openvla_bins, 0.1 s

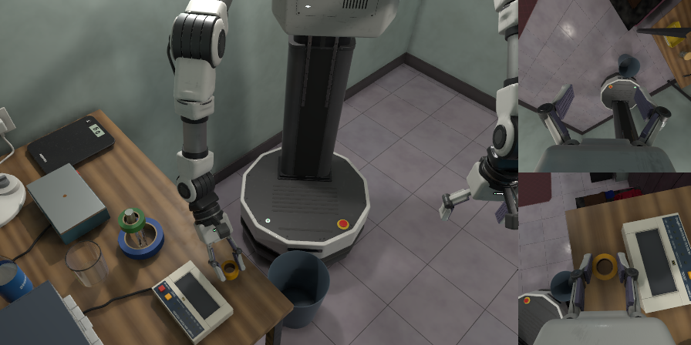R -68 227 1026, 34 92 19, -85 39 -35, 39. L 413 88 853, -1 65 76, -100 -5 3, 96. Camera 973, 1 -65 -76

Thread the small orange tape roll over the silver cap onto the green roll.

118 116 121 128 128 128 79 128 128 128 128 128 128 255
